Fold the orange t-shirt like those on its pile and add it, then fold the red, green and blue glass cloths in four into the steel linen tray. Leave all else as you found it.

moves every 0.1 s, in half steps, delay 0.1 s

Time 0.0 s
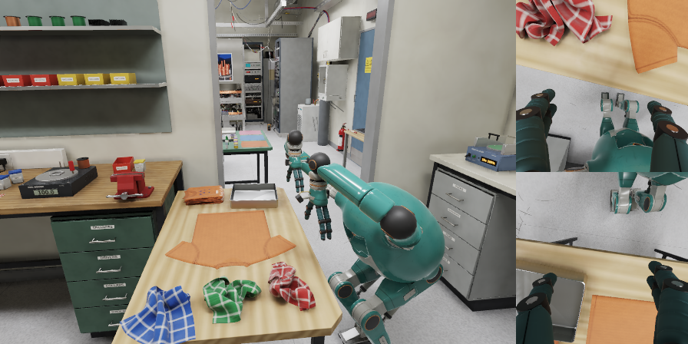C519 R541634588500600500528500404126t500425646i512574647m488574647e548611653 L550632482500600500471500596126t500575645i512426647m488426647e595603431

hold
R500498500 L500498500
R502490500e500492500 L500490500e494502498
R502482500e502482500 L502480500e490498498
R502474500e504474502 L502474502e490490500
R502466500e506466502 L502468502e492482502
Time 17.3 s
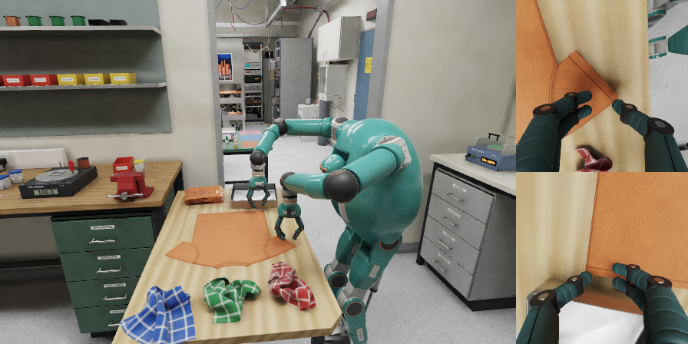C519 R497657581500600500404500471028t500477645i512522647m488522647e527572644 L527657505500600500599500486028t500523645i512478647m488478647e557579440

R500516500500528500500 L500518498
R500516500500518500500 L500516498
R500516500 L500516500
R500516500 L500514500
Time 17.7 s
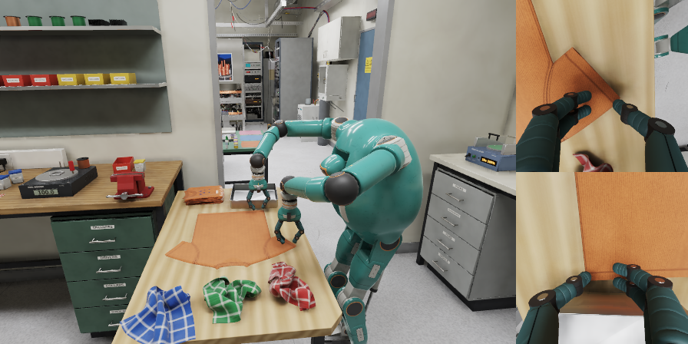C519 R497660581500600500401500489030t500476645i512523647m488523647e527575644 L527661505500600500599500486030t500524645i512477647m488477647e557581441

R500516502 L500514500
R500516502 L500514500
R500514500 L500512502
L500508500
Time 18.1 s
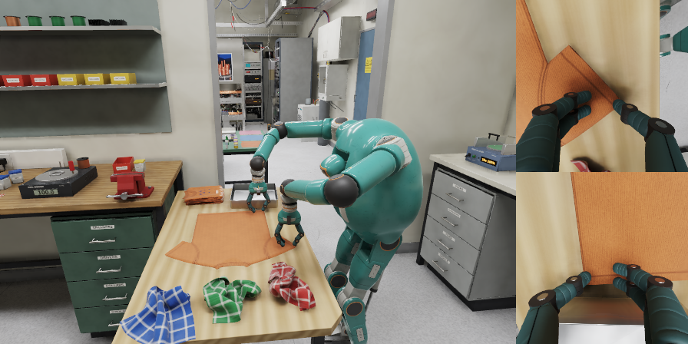C519 R497664581500600500400500490030t500476645i512523647m488523647e527577644 L527664505500600500599500486030t500524645i512477647m488477647e557583441

R500504500
hold
Li500499500
hold
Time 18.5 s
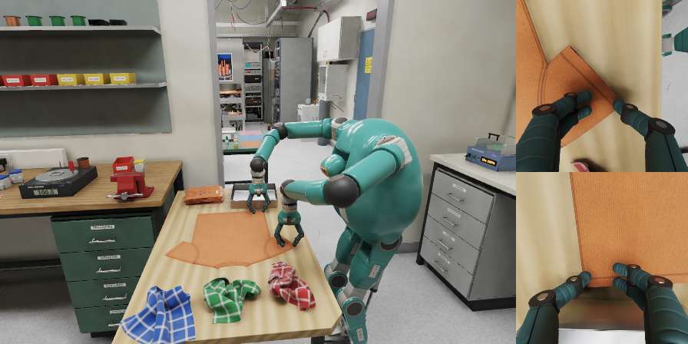C519 R497665581500600500400500490030t500476645i512523647m488523647e527578643 L527664505499600500599501486029t500524645i512478647m488478646e557583441

Lm500498500
R498502500 L500504500
R498504500t500501500i500499500m500499500 Lt500499500m500500501
R500504500t500507498i500494499m500494499 Lt500493498i500505499m500505499
Rt500514495i500490497m500490497 Lt500486495i500510497m500510497
Rt500515494i500488496m500488496 Lt500484494i500513496m500513496
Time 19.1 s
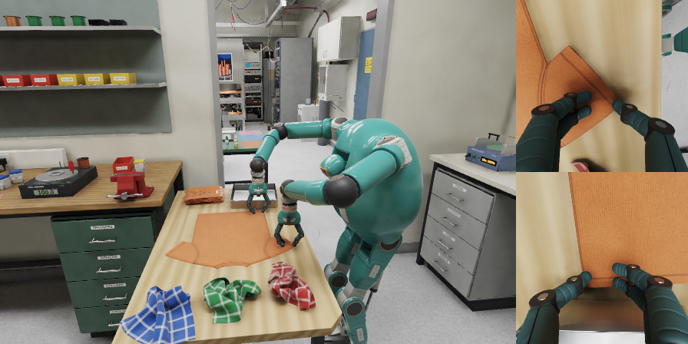C519 R497666581500600500400500490027t500478645i512522646m488522646e527578643 L527664505499600500599501486027t500522645i512478646m488478646e557583441

Rt500509498i500492498m500492498 Lt500490497i500509498m500509498
Rt500502501i500497500m500497500 Lt500497500i500504500m500504500
Rt500498502i500500501m500500501 Lt500502502m500501501
Rt500497502i500501501m500501501 Lt500503503i500499502m500499502
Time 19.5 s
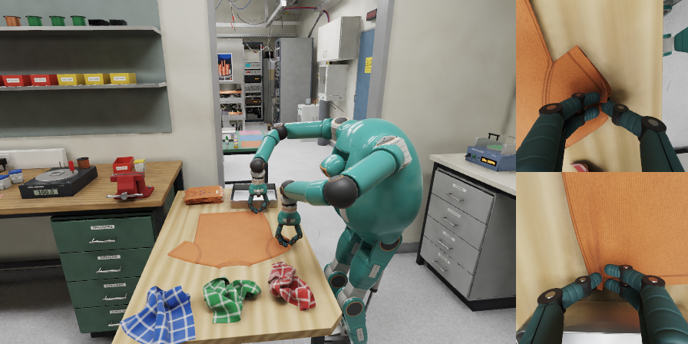C519 R497666581500600500400500490004t500491641i512511644m488511644e527578643 L527665505500600500599500486002t500508641i512489644m488489643e557583441

Rt500497502i500501501m500501501 Lt500503503
Rt500500501i500499501m500499501 Lt500500501i500501501m500501501
Rt500505498i500496499m500496499
Rt500510496i500491497m500492497 Lt500495498i500504499m500504499
Rt500518491i500485494m500485494 Lt500489495i500509497m500509497
Rt500520489i500483492m500483492 Lt500482491i500514494m500515494
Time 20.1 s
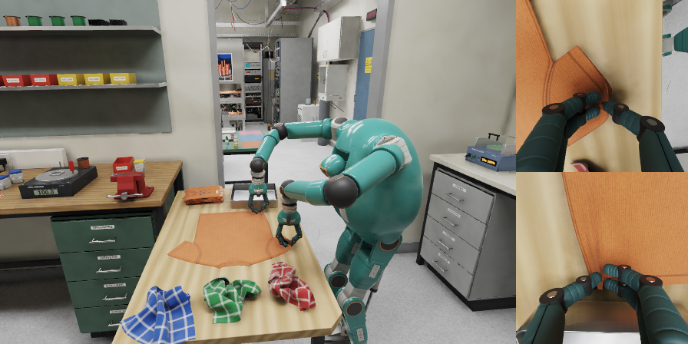C519 R497666581500600500400500490000t500493641i512508644m488509644e527578643 L527665505500600500599500486002t500509643i512490645m488490645e557583441

Rt500519488i500484492m500483492 Lt500479487i500518491m500518491
Rt500518489i500484492m500483492 Lt500479487i500519491m500518491
Lt500479487
Rt500518489 Lm500518491
Rt500519488i500485492m500483491 Lt500479487
Rm500482491
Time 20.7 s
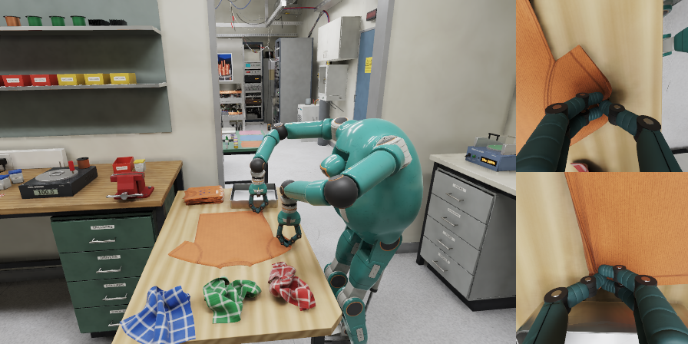C519 R497666581500600500400500490000t500497640i512503643m488505643e527578643 L527665505500600500599500486000t500505641i512494644m488495644e557583441

R500498500i500485492 L502498500i500519490
R504494500t500517489 L506494501
R508490501m500482491 L508490501
R510488501i500487494 L508488501
